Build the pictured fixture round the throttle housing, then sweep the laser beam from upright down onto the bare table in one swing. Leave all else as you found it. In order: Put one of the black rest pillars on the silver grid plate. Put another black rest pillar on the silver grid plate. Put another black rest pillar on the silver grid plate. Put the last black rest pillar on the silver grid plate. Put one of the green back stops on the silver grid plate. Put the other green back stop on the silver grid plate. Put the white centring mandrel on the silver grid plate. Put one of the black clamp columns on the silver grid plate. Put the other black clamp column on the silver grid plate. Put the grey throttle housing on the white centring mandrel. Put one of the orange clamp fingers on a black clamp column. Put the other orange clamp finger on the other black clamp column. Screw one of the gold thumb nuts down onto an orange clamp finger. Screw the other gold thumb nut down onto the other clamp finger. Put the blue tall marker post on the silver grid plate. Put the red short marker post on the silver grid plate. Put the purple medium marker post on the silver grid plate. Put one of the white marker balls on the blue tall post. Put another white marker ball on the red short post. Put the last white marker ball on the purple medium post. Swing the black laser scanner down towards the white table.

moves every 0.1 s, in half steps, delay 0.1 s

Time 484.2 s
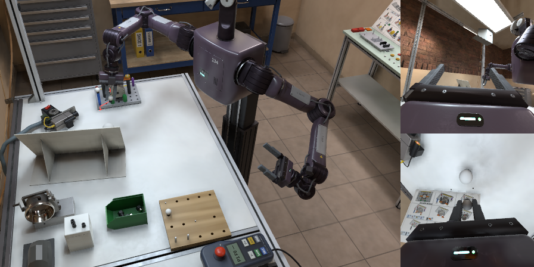C541 R394768620489596474596518523023e435700704 L564739499421443523528500596110e633733561

R406514590513500511500
R418514601514500507500
R429516610514500505500
R439516616514500503500
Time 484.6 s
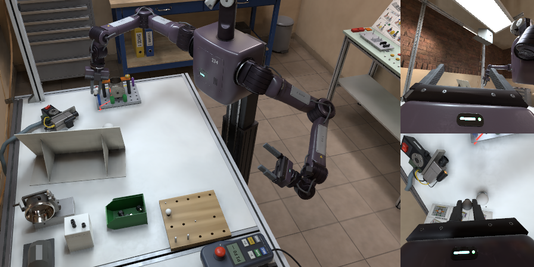C541 R373771640483597483594521526023e436701705 L564739499421443523528500596110e633733561

R446516619512500501500
R456516622512500501500
R464516624512500501500
R474518627512500497500
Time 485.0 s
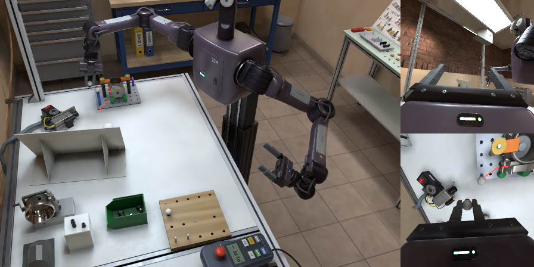C541 R362775666483598492594519528023e438702707 L564739499421443523528500596110e633733561

R484526625510500495500
R493546616509500491500
R498564604507500484500
R501570580505500482500e461500457
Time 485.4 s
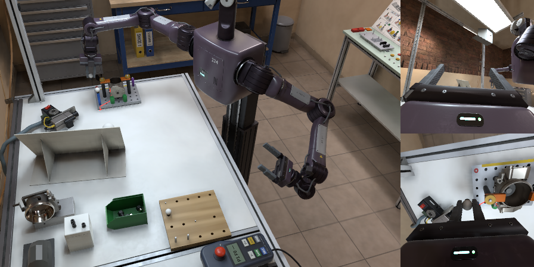C541 R358784692489599498595511529023e435702704 L564739499421443523528500596110e633733561

R504566556503498484500e457502447
R504546534500500492500
R507532518500500496500
R507524510
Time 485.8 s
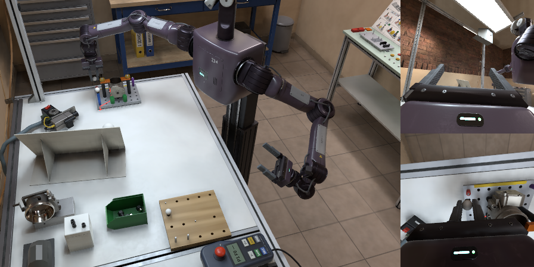C541 R358797703499600500595501530023e429704696 L564739499421443523528500596110e633733561

R504520504
R502510500
hold
R502498498
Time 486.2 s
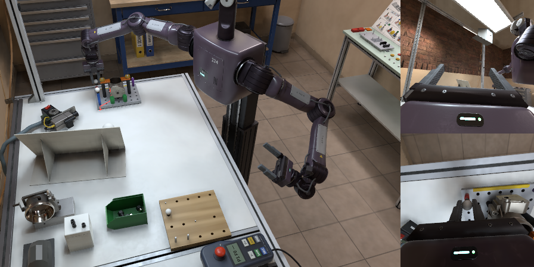C541 R359801704500600500595500530023e428705695 L564739499421443523528500596110e633733561

hold
hold
hold
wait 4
R504496498
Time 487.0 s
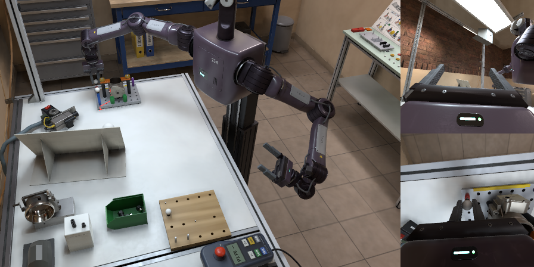C541 R359801704500600500595500530023e428705695 L564739499421443523528500596110e633733561

hold
R502498498
hold
R502498500
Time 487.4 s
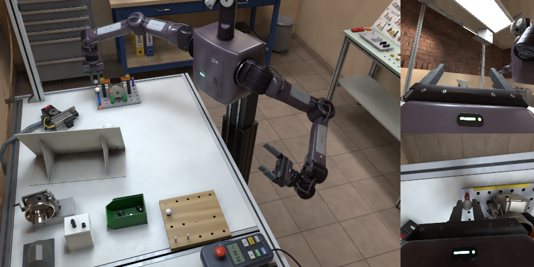C541 R359800704500600500595500530023e428705695 L564739499421443523528500596110e633733561

R502498502
R502500504
R502504504
R502506502
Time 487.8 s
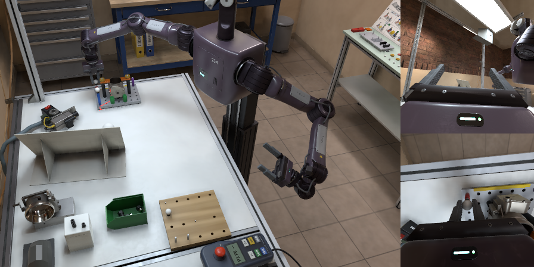C541 R358801704500600500595500530023e428705695 L564739499421443523528500596110e633733561

R502508500
R502508498
R502508498
R504508500
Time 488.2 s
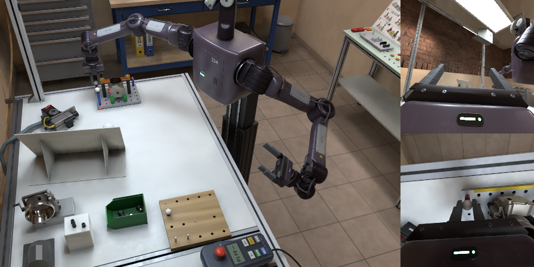C541 R358803704500600500595500530023e428706694 L564739499421443523528500596110e633733561

R502508500
R502508500
R502512500
R502516500
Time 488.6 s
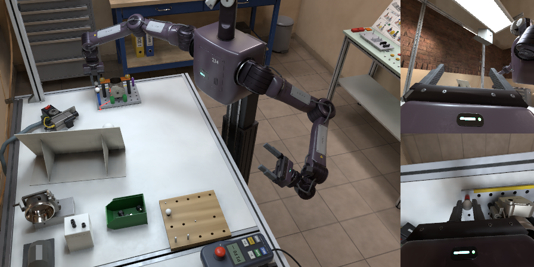C541 R359804704499600500595501530023e427706694 L565739499421443523528500596110e633733561

R502518500500500498500
R498502502500500500500
R500502502
hold
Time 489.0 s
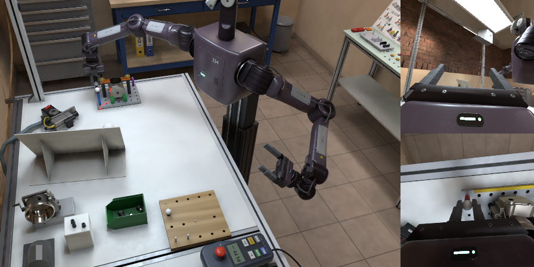C541 R358804704499600500595501530023e427707694 L564739499421443523528500596110e633733560

R502502502500500500500
hold
hold
R502500500
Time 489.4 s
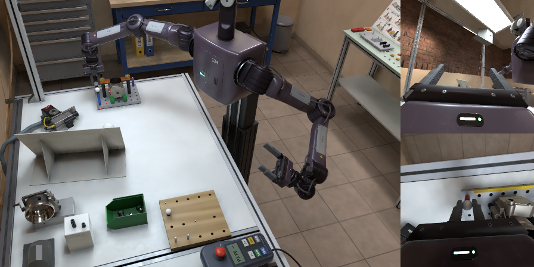C541 R358804704500600500595500530023e427707693 L564739499421443523528500596110e633733561

hold
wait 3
R502498500
hold
hold
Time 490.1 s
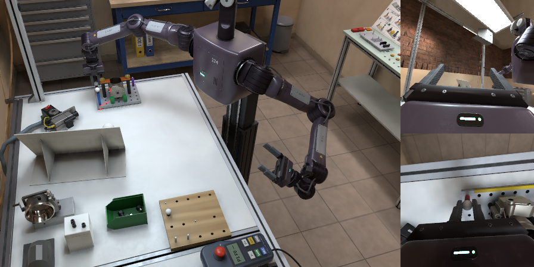C541 R358804704500600500595500530023e427706694 L564739499421443523528500596110e633733561

hold
R502498500500500500512
hold
hold
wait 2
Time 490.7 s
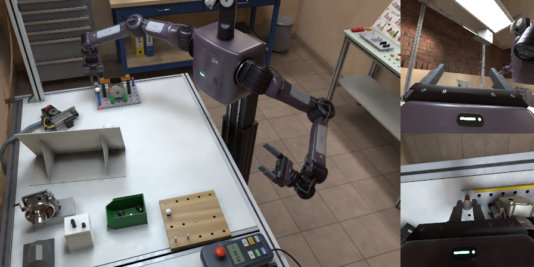C541 R358804704500600500595500530023e427707693 L564739499421443523528500596110e633733561

hold
hold
hold
R504480500
R504460498
